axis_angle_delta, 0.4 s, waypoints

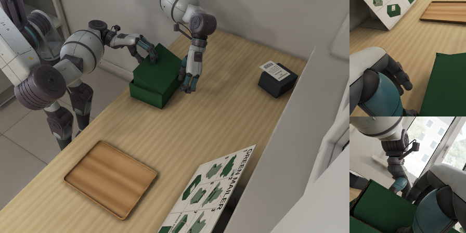R 487 111 120, 73 -6 -68, 68 -6 73, 45, tips 21 25 153, 30 90 155, 6 92 154. L 650 91 69, -33 -8 -94, -56 82 13, 40, tips 21 -28 153, 30 -88 155, 6 -88 155. Base. Camera 945 -738 928, -23 59 -78, 92 39 2

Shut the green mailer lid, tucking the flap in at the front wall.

right position: -1.1 0.0 -0.2; rotation: 0.08 1.00 -0.01 23.0; gripper: 4.0; thumb: 0.0 0.4 0.0; index: 0.0 -0.3 0.0; middle: 0.0 0.0 0.0
left position: -0.1 0.0 0.0; rotation: 0.20 0.37 0.91 0.2; gripper: 4.2; thumb: 0.3 0.3 0.1; index: 0.0 0.0 0.0; middle: 0.0 0.0 0.0
base: 0.0 0.0 0.0
